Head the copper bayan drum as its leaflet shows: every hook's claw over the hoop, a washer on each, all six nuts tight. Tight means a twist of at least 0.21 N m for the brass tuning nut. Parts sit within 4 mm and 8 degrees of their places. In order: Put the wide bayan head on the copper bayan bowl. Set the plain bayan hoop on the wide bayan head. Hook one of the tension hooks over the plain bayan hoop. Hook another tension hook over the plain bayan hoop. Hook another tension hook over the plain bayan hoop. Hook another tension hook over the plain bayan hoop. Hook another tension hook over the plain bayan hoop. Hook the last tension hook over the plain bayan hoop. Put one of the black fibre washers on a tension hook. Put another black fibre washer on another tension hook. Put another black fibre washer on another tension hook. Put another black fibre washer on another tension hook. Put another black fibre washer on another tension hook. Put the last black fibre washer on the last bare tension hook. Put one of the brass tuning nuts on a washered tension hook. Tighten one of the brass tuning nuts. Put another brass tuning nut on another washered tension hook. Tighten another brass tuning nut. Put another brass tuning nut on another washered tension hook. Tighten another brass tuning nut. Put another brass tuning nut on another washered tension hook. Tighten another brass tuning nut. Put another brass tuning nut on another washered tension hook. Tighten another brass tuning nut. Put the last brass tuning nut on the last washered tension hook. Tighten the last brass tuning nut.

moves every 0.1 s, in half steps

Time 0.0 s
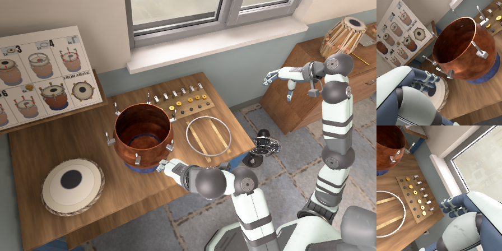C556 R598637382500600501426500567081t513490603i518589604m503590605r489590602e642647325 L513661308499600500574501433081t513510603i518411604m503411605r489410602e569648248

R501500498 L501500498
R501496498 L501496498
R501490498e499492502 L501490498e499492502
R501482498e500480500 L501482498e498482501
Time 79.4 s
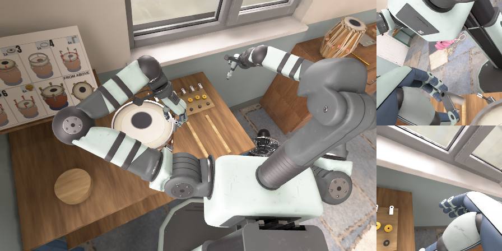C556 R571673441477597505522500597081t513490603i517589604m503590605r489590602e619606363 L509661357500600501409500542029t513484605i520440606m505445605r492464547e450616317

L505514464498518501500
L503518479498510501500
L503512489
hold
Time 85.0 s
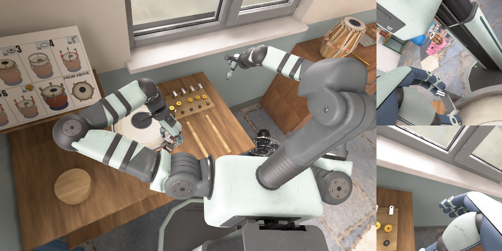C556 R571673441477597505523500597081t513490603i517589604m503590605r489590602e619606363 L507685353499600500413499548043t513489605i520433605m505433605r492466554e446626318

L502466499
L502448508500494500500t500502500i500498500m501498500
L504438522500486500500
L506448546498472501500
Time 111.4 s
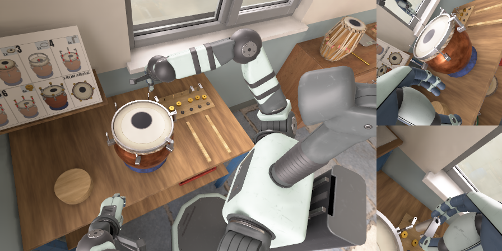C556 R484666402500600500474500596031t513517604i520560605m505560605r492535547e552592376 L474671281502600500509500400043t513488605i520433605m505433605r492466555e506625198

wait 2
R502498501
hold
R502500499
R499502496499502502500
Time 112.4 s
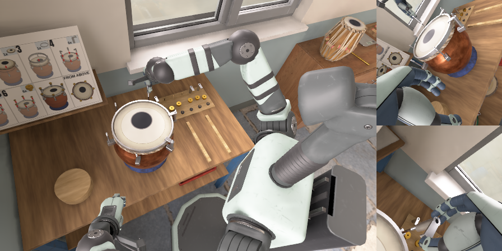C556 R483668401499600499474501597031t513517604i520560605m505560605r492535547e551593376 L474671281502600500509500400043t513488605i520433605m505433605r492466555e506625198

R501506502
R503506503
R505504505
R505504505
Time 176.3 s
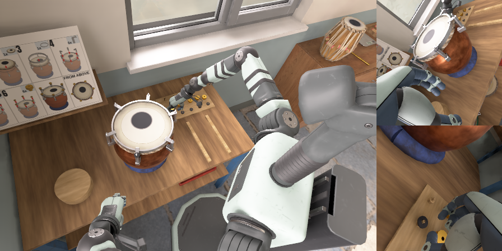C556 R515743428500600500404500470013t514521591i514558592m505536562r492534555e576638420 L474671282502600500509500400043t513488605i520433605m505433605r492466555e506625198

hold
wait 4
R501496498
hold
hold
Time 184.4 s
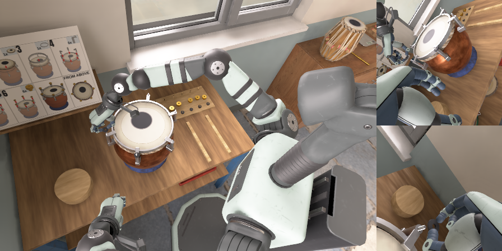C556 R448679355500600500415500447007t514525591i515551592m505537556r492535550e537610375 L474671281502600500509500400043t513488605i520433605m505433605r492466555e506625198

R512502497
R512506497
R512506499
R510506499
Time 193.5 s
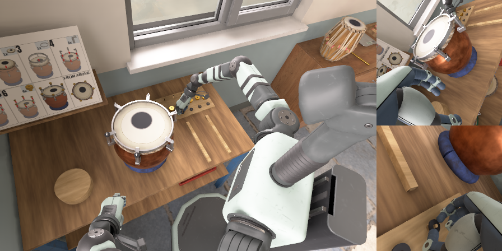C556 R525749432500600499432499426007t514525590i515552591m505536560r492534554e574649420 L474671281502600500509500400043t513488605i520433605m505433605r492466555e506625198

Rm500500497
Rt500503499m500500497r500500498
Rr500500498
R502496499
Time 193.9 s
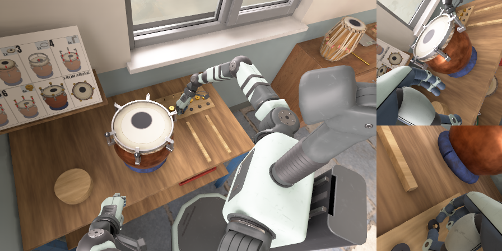C556 R525749432500600499432499426007t515525590i515551592m505536557r492534551e574649420 L474671281502600500509500400043t513488605i520433605m505433605r492466555e506625198

R502484499m500500498r500500498
R501466498
R501450496500498500500
R500442492500496500500m500501499r500501499
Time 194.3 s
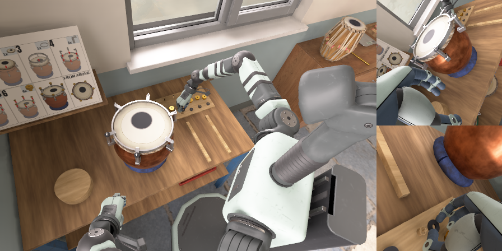C556 R525741431500600499433499426007t514525591i515551592m505536555r492534550e575643420 L474671282502600500509500400043t513488605i520433605m505433605r492466555e506625198

R499434488500492500500e510448499
R497426482500488500500
R497408474500486500500
R496390468500482500500r499501499
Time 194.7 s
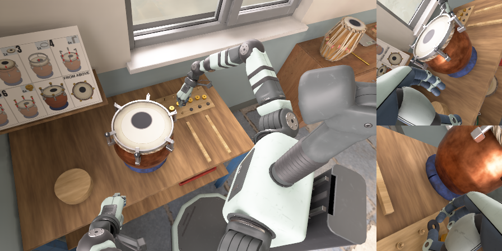C556 R524724427499600499440499420007t514525591i515551592m505537554r492535549e578629419 L474671282502600500509500400043t513488605i520433605m505433605r492466555e506625198

R495378464499478498500
R494372462499478498500
R494370462500478500500
R493370458500476500500
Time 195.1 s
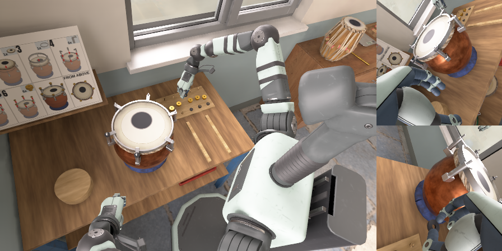C556 R522696419499600500454499411007t514525591i515551592m505537554r491536548e581609412 L474671281502600500509500400043t513488605i520433605m505433605r492466555e506625198

R492378444499474498500
R487388427499474498500
R482412406500474500500e505454462
R479438388500472500500e495464466
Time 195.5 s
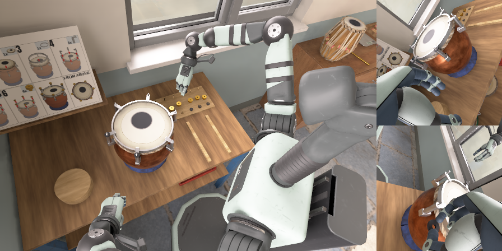C556 R518674402499600500472500404007t514525591i515551592m505537554r491536548e583596403 L474671281502600500509500400043t513488605i520433605m505433605r492466555e506625198

R476468376500474500500
R475490370500476500500
R475504372500476500500
R477510380498478501500
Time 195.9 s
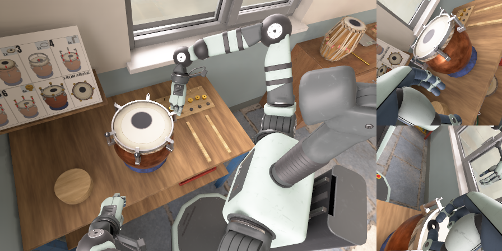C556 R513673374500600500491500400007t514525591i515551592m505537554r491536548e577590395 L474671281502600500509500400043t513488605i520433605m505433605r492466555e506625198

R478510392498482501500
R482510406498486501500
R486510423498488501500
R490512438498490501500
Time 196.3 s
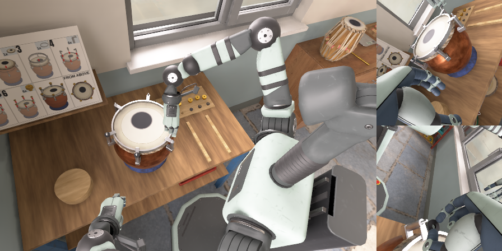C556 R508675354500600500502500400007t514525591i515551592m505537554r491536548e567590389 L474671281502600500509500400043t513488605i520433605m505433605r492466555e506625198

R494518460500492500500
R499520480
R500512492499498502500
R504504499
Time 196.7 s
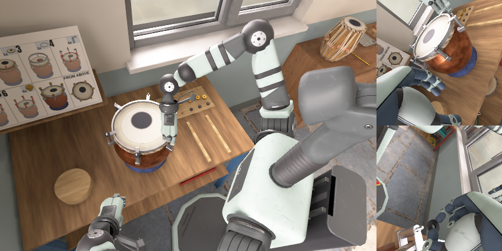C556 R507678350500600499505499400007t514525591i515551592m505537554r491536548e562591387 L474671281502600500509500400043t513488605i520433605m505433605r492466555e506625198

hold
hold
hold
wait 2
R503500503
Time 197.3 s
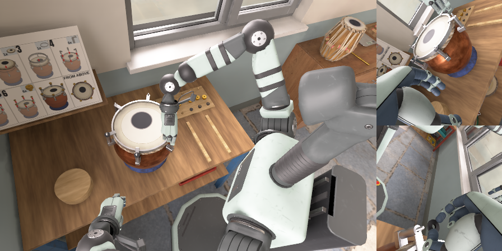C556 R507678350500600499505499400007t514525591i515551592m505537554r491536548e563591387 L474671281502600500509500400043t513488605i520433605m505433605r492466555e506625198

hold
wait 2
R505500503
R507502504
R510504506
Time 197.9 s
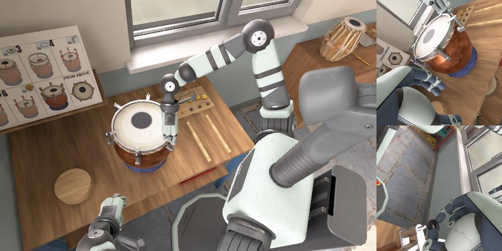C556 R508679350500600499505499400007t514525591i515551592m505537554r491536548e563591387 L474671281502600500509500400043t513488605i520433605m505433605r492466555e506625198

R510506506
R510506506
R510508506
R507508502
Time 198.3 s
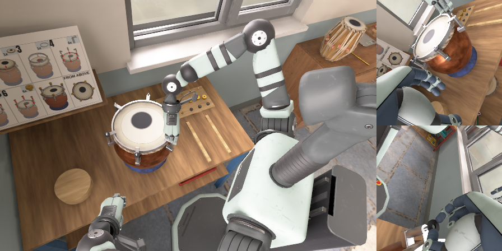C556 R509680351500600499505499400007t514525591i515551592m505537554r491536548e563591388 L474671281502600500509500400043t513488605i520433605m505433605r492466555e506625198

R501506498
R499506496
R499506496
R499504496
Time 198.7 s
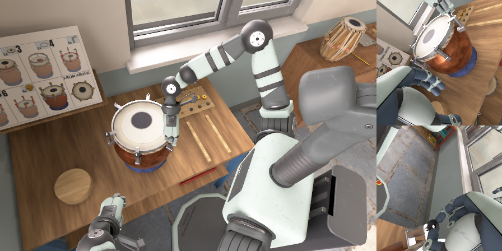C556 R509682351500600499505499400007t514525591i515551592m505537554r491536548e562592387 L474671281502600500509500400043t513488605i520433605m505433605r492466555e506625198

R501502498
R502502499
R502502499
R502504499
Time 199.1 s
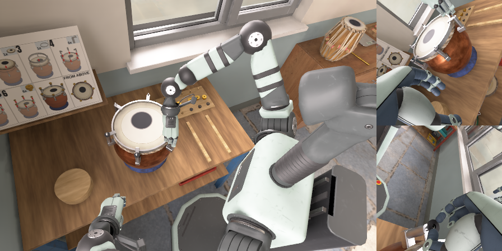C556 R509683350500600499505499400007t514525591i515551592m505537554r491536548e561592387 L474671281502600500509500400043t513488605i520433605m505433605r492466555e506625198

R502504499
R502506501
R502510501e496510507
R502510501
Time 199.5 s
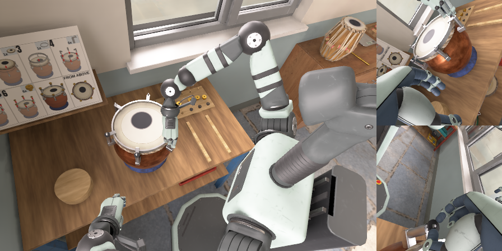C556 R509684350500600499505499400007t514525591i515551592m505537554r491536548e560593388 L474671281502600501509500400043t513488605i520433605m505433605r492466555e506625198

R505510503
R505508503
hold
R502496501
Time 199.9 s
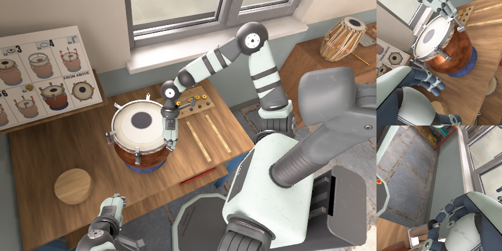C556 R509686350500600499505499400007t514525590i515551592m505537554r491536548e560594388 L474671281502600501509500400043t513488605i520433605m505433605r492466555e506625198

hold
hold
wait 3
Rt500502499i500497499
Rt500501500i500499500
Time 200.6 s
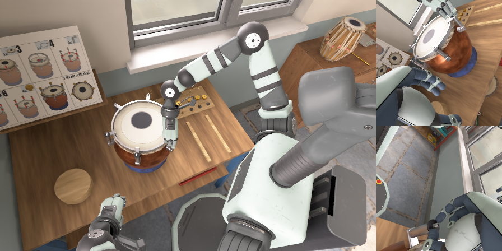C556 R509686350500600499505499400007t514525590i515551592m505537554r491536548e560594388 L474671281502600500509500400043t513488605i520433605m505433605r492466555e506625198

Rt500499500i500501500
hold
Rt500498500i500502500
Rt500496500i500505500m500500502r500499502
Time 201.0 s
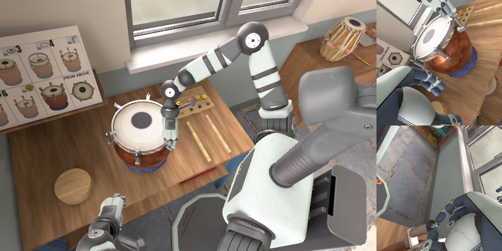C556 R509685350500600499505499400008t514524590i515552592m505537554r491536548e560594388 L474671281502600500509500400043t513488605i520433605m505433605r492466555e506625198

Rt500498500i499504499m500500505r500499504
Rm500499506r501498505
R504492501m500500505r501499505
R504474501m500500503
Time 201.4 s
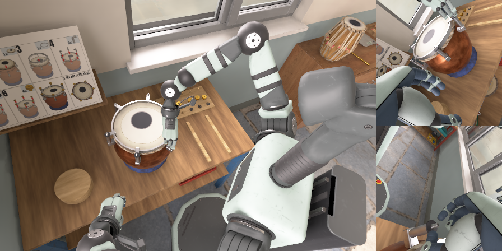C556 R509685350500600499505499400012t514522590i514556591m505537560r492534553e560594388 L474671281502600500509500400043t513488605i520433605m505433605r492466555e506625198

R505454505500502500500t500499500i500502500m500500502r500500502
R508436514500504500500
R516436539500510500500i500501500
R528460577500518500500r500500501
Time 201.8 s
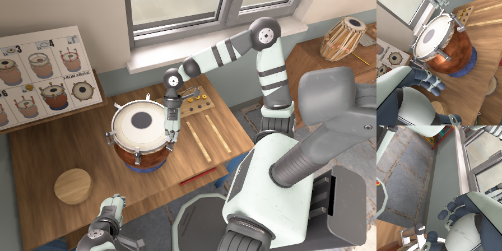C556 R510673354500600499501499400013t514521590i514558592m505537562r492534555e569590389 L474671281502600501509500400043t513488605i520433605m505433605r492466555e506625198

R539482610500526500500
R542492623500530500500
R542496623500530500500
R542504623502530499500
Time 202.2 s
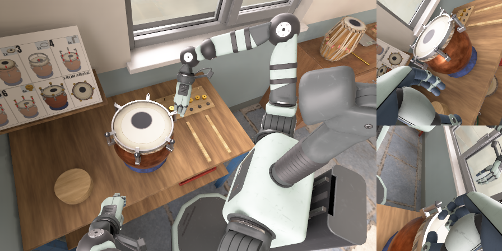C556 R518671379499600499480499402014t514521590i514558591m505537562r492534556e584590396 L474671281502600500509500400043t513488605i520433605m505433605r492466555e506625198

R541516619502532499500
R540534616501534498500
R537554610499534498500
R532574599500534500500e513544542
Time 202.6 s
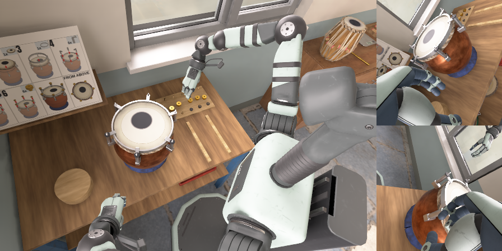C556 R527678405500600499456499410014t514521590i514558591m505537562r492534556e592594403 L474671281502600501509500400043t513488605i520433605m505433605r492466555e506625198

R528590586502532499500e508552546
R527602573502532499500e499558546
R523608566502532499500e497564544
R520608563502530501500
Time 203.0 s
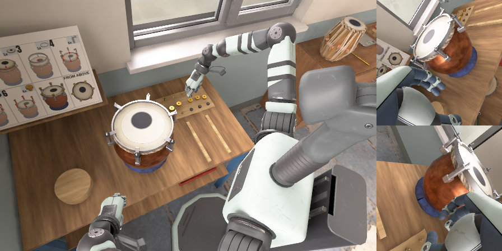C556 R532700422501600500436500423014t514521590i514558591m505537562r492534556e593607413 L474671281502600500509500400043t513488605i520433605m505433605r492466555e506625198

R520608561501528502500
R521604559501528502500
R520598555502528499500
R516588545502524499500
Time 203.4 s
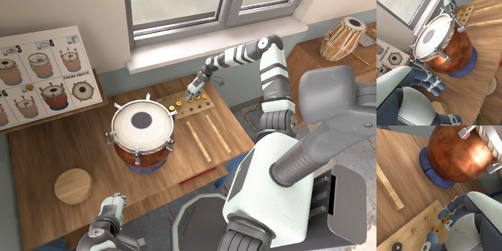C556 R537723435501600500421500439014t514521590i514558591m505537562r492534556e592624420 L474671282502600500509500400043t513488605i520433605m505433605r492466555e506625198

R511576534501518502500
R508566523501512502500
R505556511
R503542503
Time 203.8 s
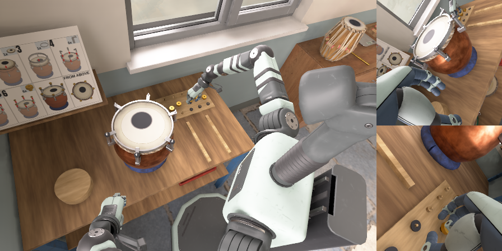C556 R539738441500600500416500446014t514521590i514558591m505537562r492534556e590637423 L474671282502600500509500400043t513488605i520433605m505433605r492466555e506625198

R502528499
R501512498
R501502498500502500500
hold
